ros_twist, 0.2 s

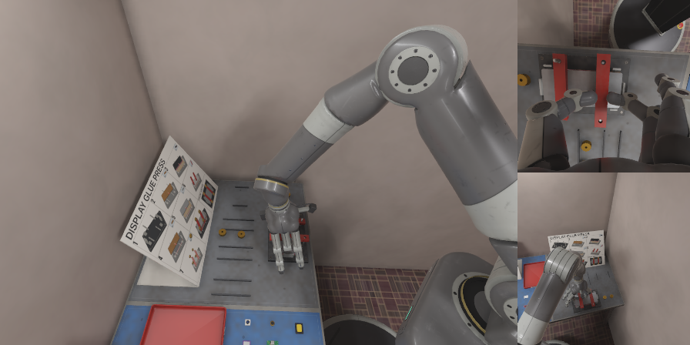R 504 10 67, -19 -18 -96, -68 73 0, 14, tips 0 -23 159, 30 95 176, 0 15 160, -30 109 170. Base. Camera 274 421 810, 49 -53 -70, -72 -70 3

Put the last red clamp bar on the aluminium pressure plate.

twist: {linear: {x: 0.001, y: -0.001, z: -0.021}, angular: {x: -0.01, y: -0.04, z: 0.04}}
gripper: {position: 0.000}
thumb: {thumb_x: 0.000, thumb_y: 0.000, thumb_z: 0.000}
index: {index_x: 0.000, index_y: 0.000, index_z: 0.000}
middle: {middle_x: 0.000, middle_y: 0.000, middle_z: 0.000}
ring: {ring_x: 0.000, ring_y: 0.000, ring_z: 0.000}
cmd_vel: {linear: {x: 0.000, y: 0.000}, angular: {z: 0.00}}
